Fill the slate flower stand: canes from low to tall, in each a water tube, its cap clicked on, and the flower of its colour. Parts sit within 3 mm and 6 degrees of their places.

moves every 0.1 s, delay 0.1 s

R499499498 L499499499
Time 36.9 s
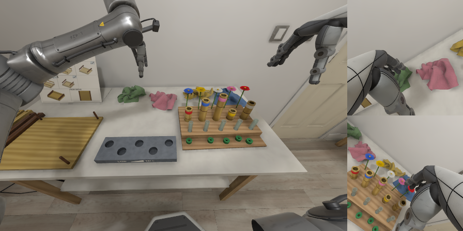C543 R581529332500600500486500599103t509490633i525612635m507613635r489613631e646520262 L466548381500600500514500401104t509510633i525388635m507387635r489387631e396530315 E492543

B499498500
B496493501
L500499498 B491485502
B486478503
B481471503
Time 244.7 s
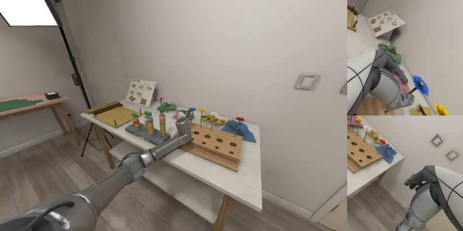C527 R620535277500600500535500594103t509490633i525612635m507613635r489613631e644526185 L531592446570521568569502428013t515470634i517428636m507453580r489457571e452607337 E521527

L502500503t500496500i500506500e511499499
Lt501496500i501506500
Lt501496500i501506500
Lt501496500i501506500
Lt500496500i500506500
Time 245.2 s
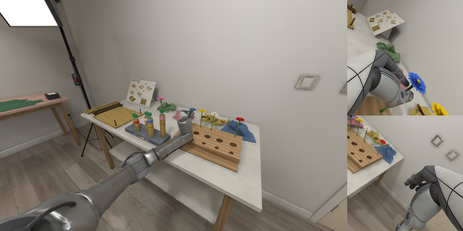C527 R620535277500600500535500594103t509490633i525612635m507613635r489613631e644526185 L533593449570521568569502428002t516463634i517438636m507453580r489457571e456607337 E521527

L499499499t501496500i501506499
Lt501496500
Lt500499499
Lt501495498i501506498m500500498r500500498
Lt501494498i501507498m500500496r500500497
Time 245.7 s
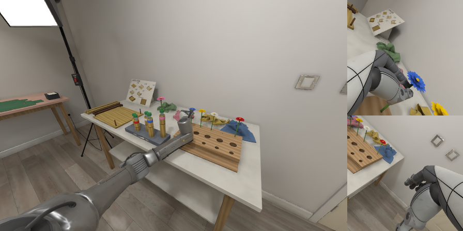C527 R620535277500600500535500594103t509490633i525612635m507613635r489613631e644526185 L533593448570521568570502428000t517460635i518443636m507453580r489457571e456607337 E521527

Lr500500497
Lm500500497r500500497
Lm500500497r500500497
Lm500500497r500500497
Lm500500497r500499497
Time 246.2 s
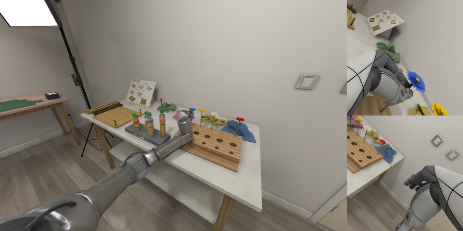C527 R620535277500600500535500594103t509490633i525612635m507613635r489613631e644526185 L533593448570521568570502428000t517460634i518444636m507453575r489457567e456607337 E521527

hold
Lm500499498r500499498
L498499501
L497498502
L497493501
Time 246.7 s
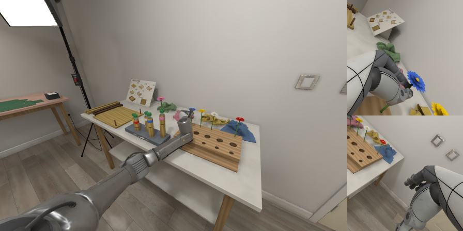C527 R620535277500600500535500594103t509490633i525612635m507613635r489613631e644526185 L533593449570521568570502428000t517460634i518444636m507452571r489455563e456607337 E521527

L498486500
L498474499
L497464499
L491456498500499500500e496481511
L485451497500498500500e491479512
